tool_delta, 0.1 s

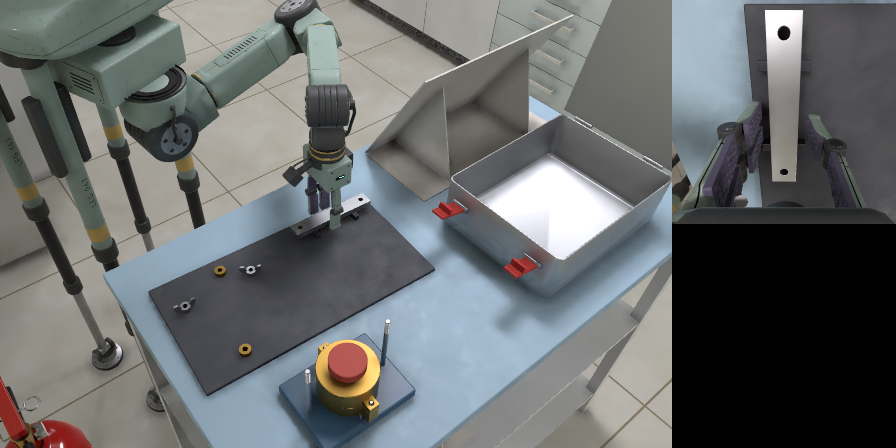R -10 822 824, 0 100 1, 55 1 -83, 44. Base. Camera 862, 1 72 69, 100 -1 0

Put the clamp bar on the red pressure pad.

R500500503500500500500
